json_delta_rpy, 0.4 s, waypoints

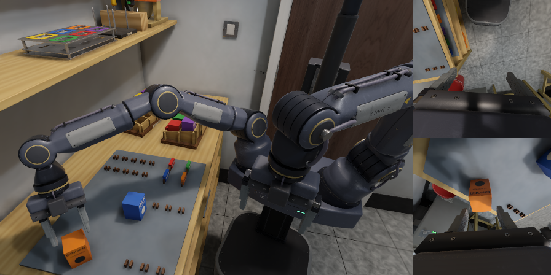R 615 -473 111, 20 32 -93, -85 52 0, 63. L 445 -33 267, 0 0 -100, 0 100 0, 110. Base. Camera 777 -37 655, -75 -34 -57, -44 89 5

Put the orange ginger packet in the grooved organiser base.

{"right": {"position": {"x": 0.2, "y": -2.5, "z": -35.8}, "rotation": {"roll": 0.1, "pitch": 0.1, "yaw": 0.0}}, "left": {"position": {"x": 0.1, "y": 0.1, "z": -0.1}}, "base": {"forward": -0.2, "left": -0.1, "turn_left": 0.0}}
